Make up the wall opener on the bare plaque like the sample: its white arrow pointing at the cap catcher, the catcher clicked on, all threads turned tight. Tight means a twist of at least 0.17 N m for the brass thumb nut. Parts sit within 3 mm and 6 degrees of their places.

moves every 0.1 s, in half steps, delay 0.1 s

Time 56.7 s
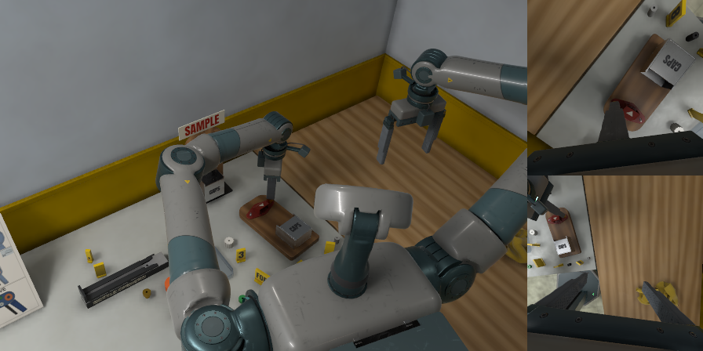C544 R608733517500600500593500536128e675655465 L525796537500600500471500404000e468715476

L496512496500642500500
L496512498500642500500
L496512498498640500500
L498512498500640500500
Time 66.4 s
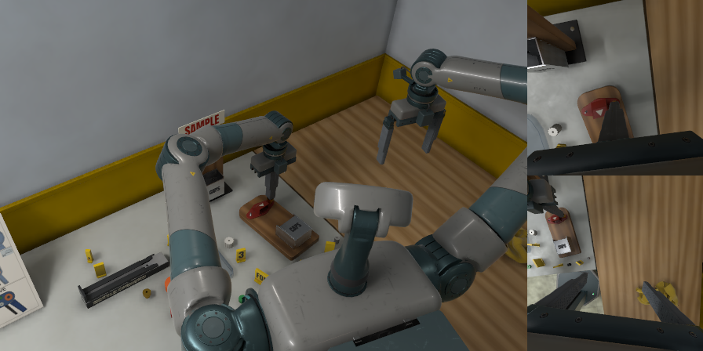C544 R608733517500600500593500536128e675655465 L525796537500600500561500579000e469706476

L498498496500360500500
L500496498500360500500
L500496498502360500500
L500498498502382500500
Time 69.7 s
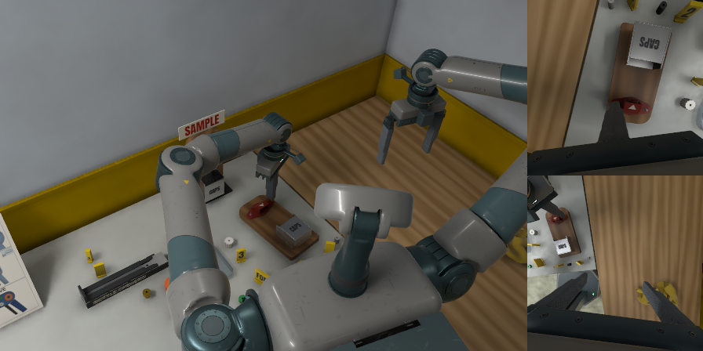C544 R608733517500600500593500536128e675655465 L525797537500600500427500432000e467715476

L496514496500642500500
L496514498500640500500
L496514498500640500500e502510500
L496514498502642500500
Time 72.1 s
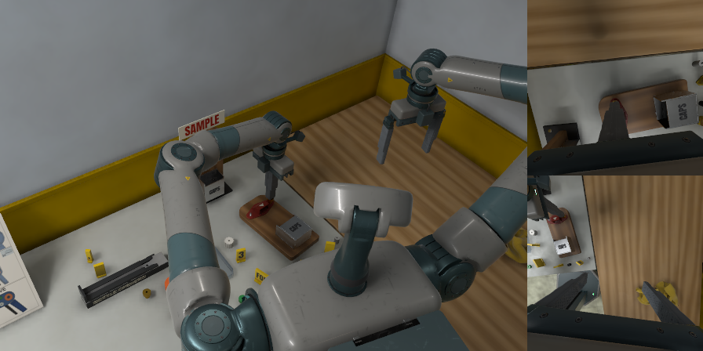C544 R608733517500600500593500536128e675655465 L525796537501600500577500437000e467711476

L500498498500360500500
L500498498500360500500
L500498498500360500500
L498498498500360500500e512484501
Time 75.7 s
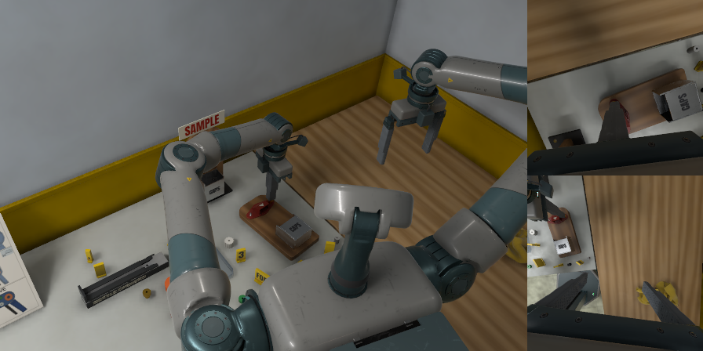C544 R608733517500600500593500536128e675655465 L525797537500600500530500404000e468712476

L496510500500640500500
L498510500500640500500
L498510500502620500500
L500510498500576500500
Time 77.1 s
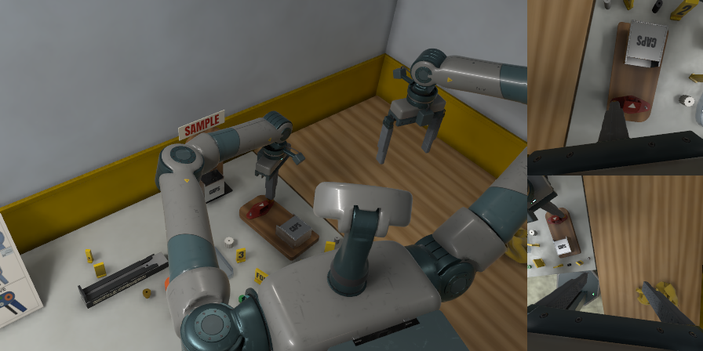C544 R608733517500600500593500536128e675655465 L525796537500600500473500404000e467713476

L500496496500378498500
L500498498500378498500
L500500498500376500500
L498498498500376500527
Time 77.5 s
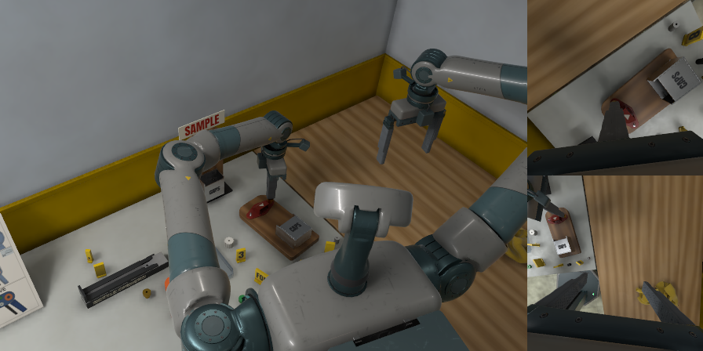C544 R608733517500600500593500536128e675655465 L525796537500600500545500411000e468711476

L500498500500376500500
L500498504500384500500
L502506502500418500500
L500512500
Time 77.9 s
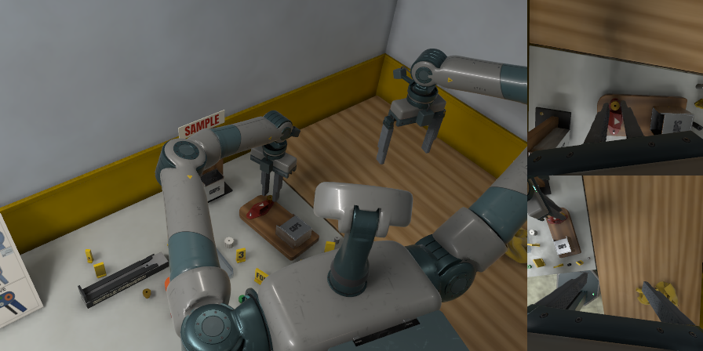C544 R608733517500600500593500536128e675655465 L525796538500600500589500455027e469710476

L500518498
L498516498
hold
hold
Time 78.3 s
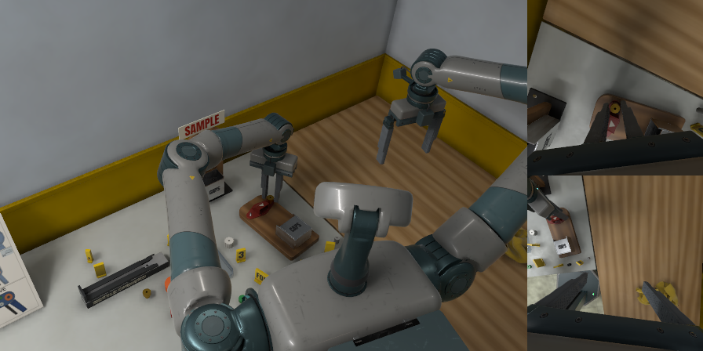C544 R608733517500600500593500536128e675655465 L525799538500600500594500465027e469711476

hold
L500498496500500500473
hold
hold
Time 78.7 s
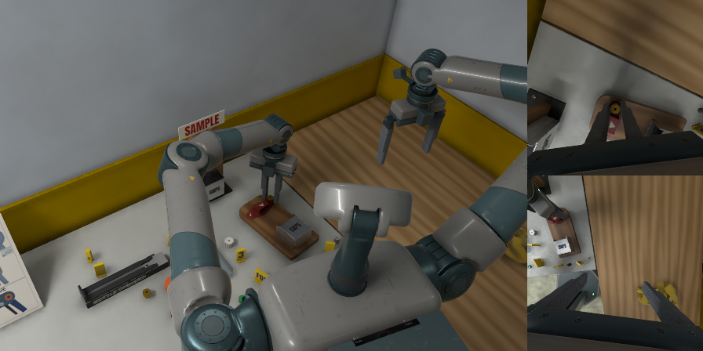C544 R608733517500600500593500536128e675655465 L525799538500600500594500465021e469711476

hold
L500500498
L500504498
L500508498502502500500
L500508498502524500500
L500508498502548500500
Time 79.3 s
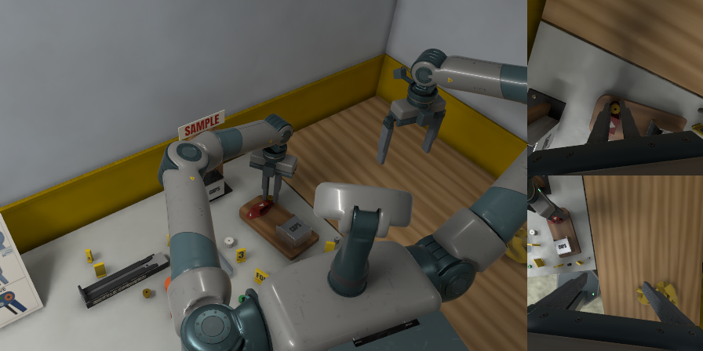C544 R608733517500600500593500536128e675655465 L525799538500600500592500462021e469712476

L502508496500566500500
L502508496500572500500
L502508496500574500500
L502508496500572500500
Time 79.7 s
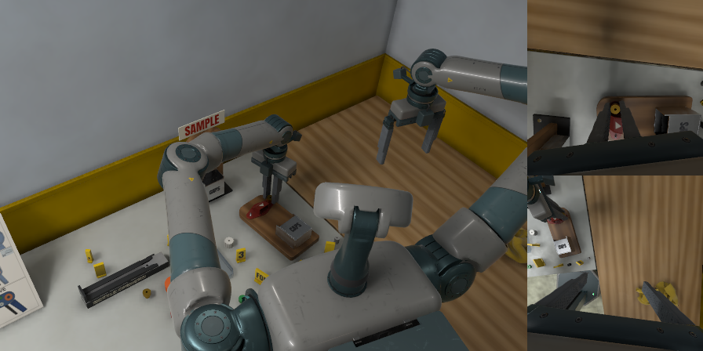C544 R608733517500600500593500536128e675655465 L526799538500600500566500425021e469713476

L502508496500550500500
L500506496500526500500
hold
hold
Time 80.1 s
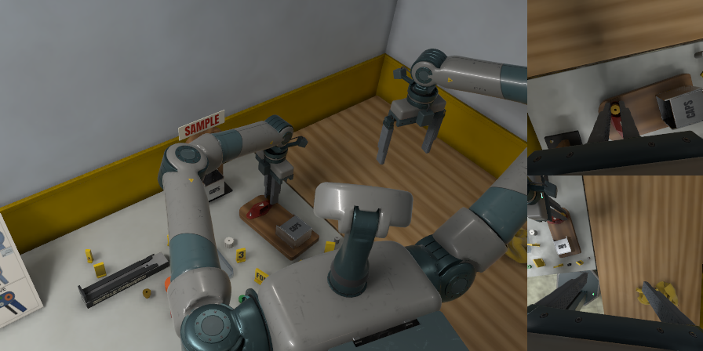C544 R608733517500600500593500536128e675655465 L526799538500600500553500415020e469713476

hold
L500506496500528500500
L499506494500550500500
L499506494500550500500
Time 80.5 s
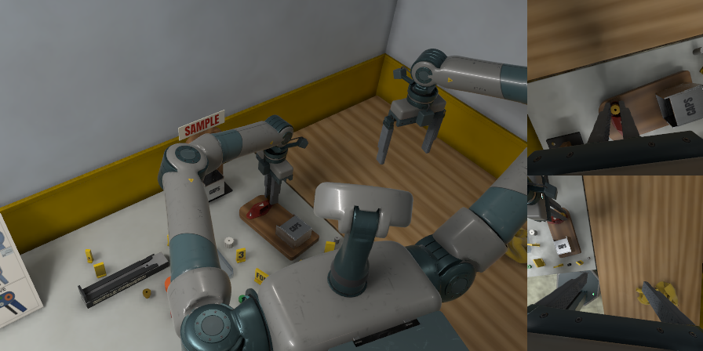C544 R608733517500600500593500536128e675655465 L526799538500600500542500409020e469714476

hold
hold
L500504496
hold
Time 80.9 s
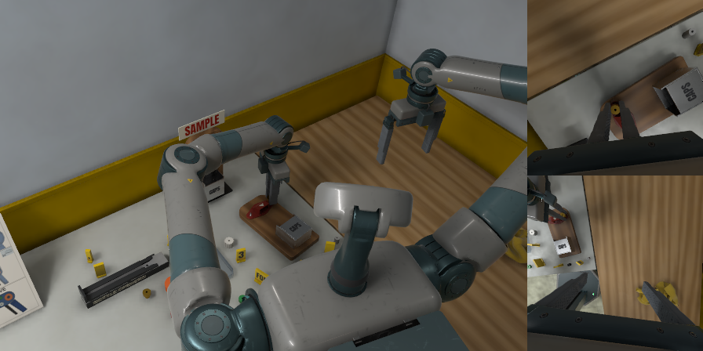C544 R608733517500600500593500536128e675655465 L526799538500600500531501405020e469714476

hold
L500500496
L500496496500502500510
L500494496500502500508
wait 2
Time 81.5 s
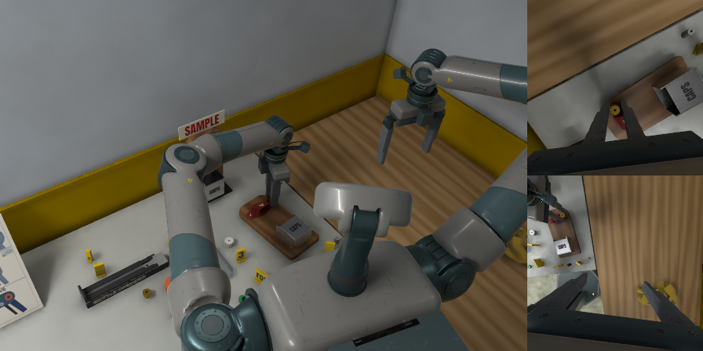C544 R608733517500600500593500536128e675655465 L526799537500600500530500405028e469714476

hold
hold
hold
hold
L498498498500466500500
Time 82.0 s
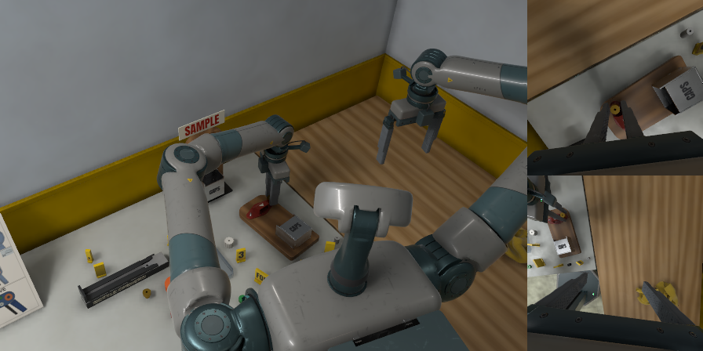C544 R608733517500600500593500536128e675655465 L526799537500600500531500405028e469714476

L496498500500432500500e508496501
L496498500500406500500
L498498500502404500500
L500498498502432498500
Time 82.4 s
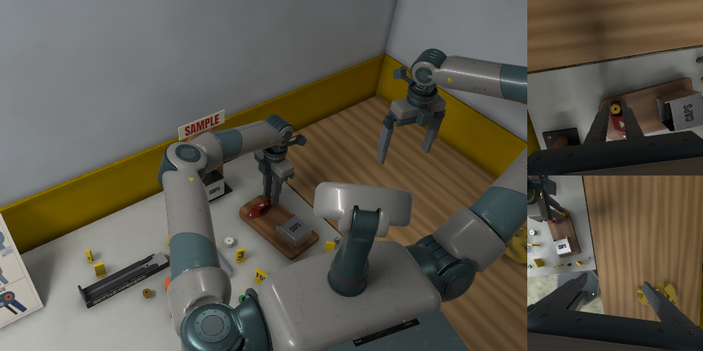C544 R608733517500600500593500536128e675655465 L526799538500600500570500429028e469712476

hold
L498498498500490500500
L498498498500498500473
hold
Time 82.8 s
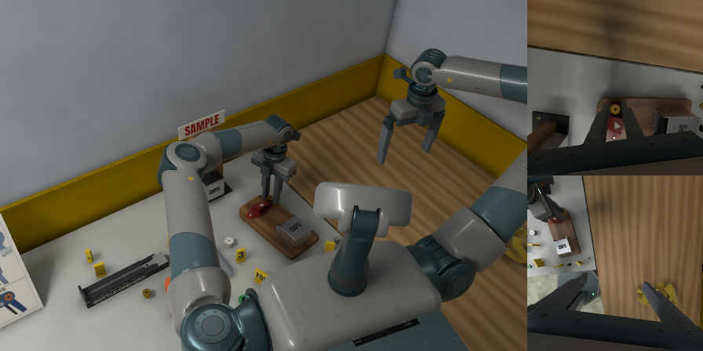C544 R608733517500600500593500536128e675655465 L526799538500600501580500440026e469712476

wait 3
L498504498
L498508496500504500500
L500508496500522500500
L500508496500542500500
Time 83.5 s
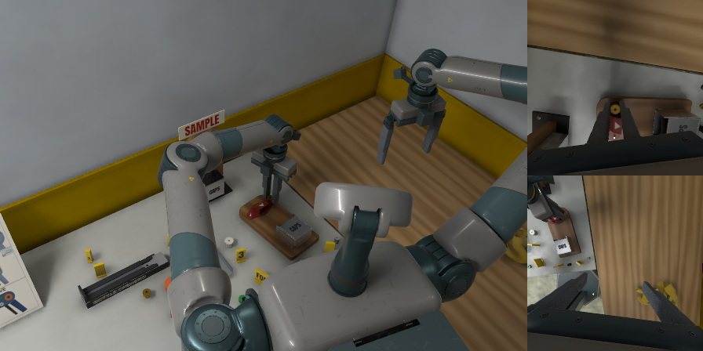C544 R608733517500600500593500536128e675655465 L526799538500600501579500438021e469712476

L500508496500558500500
L500508496500562500500
L500508496500546500500
hold
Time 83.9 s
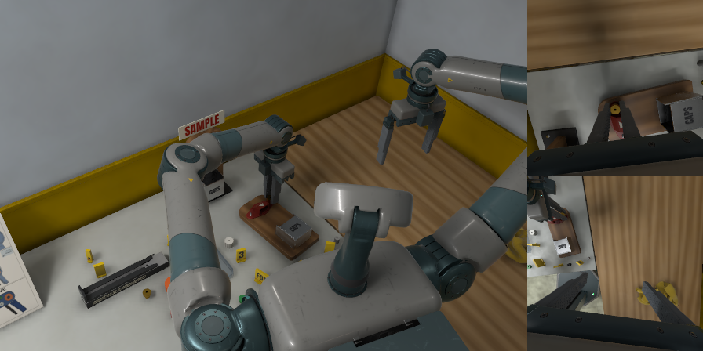C544 R608733517500600500593500536128e675655465 L526799538500600501555500416021e469713476

hold
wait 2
L500500496
L500496496500500500510
L500496496500500500507
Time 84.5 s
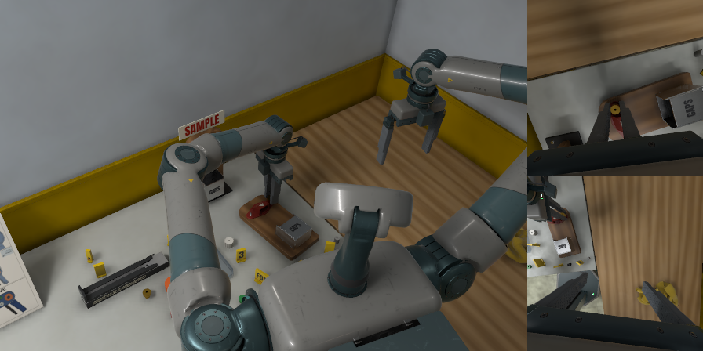C544 R608733517500600500593500536128e675655465 L526799538500600501552500415021e469713476

hold
hold
hold
hold
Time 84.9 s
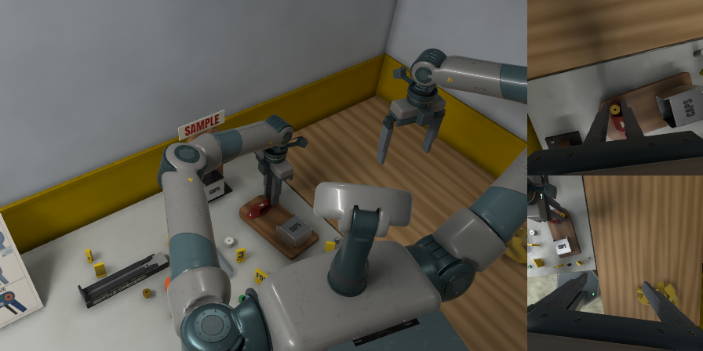C544 R608733517500600500593500536128e675655465 L526799538500600500552500415028e469713476

hold
L498474498
L493450491
L468436468
L440442437e420448473
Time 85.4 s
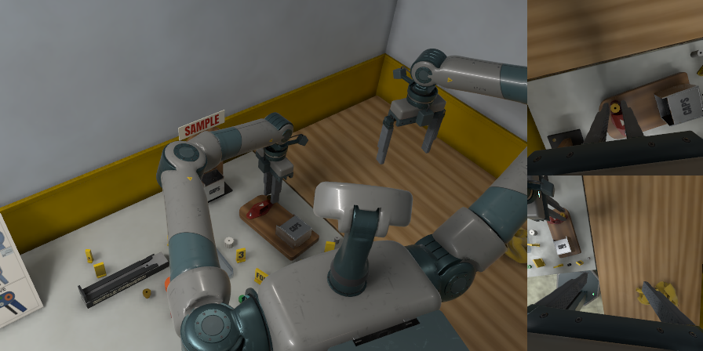C544 R609733517500600500593500536128e675655465 L525793536500600501552501415028e466709475

L416460415
L404478405
L402494399
L402498399498500500503
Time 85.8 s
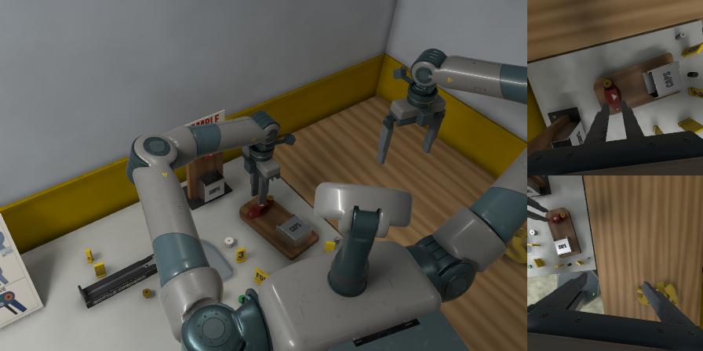C544 R608733517500600500593500536128e675655465 L509788521500600502552501415028e445701467

L403500397
L402498399
L401500397e398490421
L399500397496500500504e404490417
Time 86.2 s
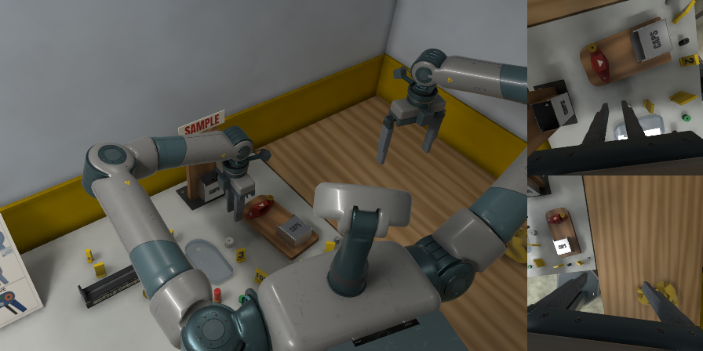C544 R608733517500600500593500536128e675655465 L494788506500600502552501415031e426699454

L401500397e407492410
L402500399e410500406
L402500399498500500500e411502396
L402500399e417506391
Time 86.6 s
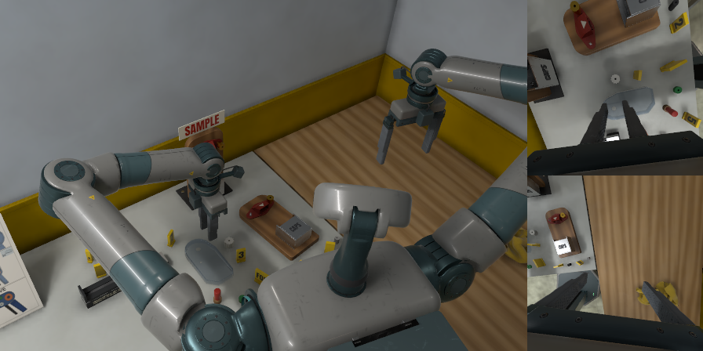C544 R608733517500600500593500536128e675655465 L477788489500600501552501415035e409698437

L402500399e420506381
L402500399e427508376
L402500399e434514371
L404502401e442518368
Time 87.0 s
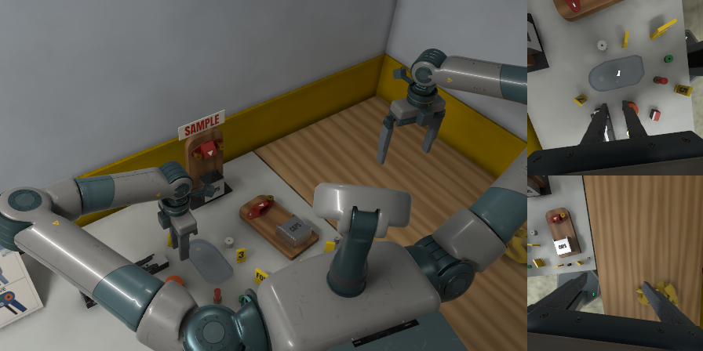C544 R608733517500600500593500536128e675655465 L460788472500600501552501414035e395699415

L413508410e453520377
L426516422e465522393
L452524449
L477526473
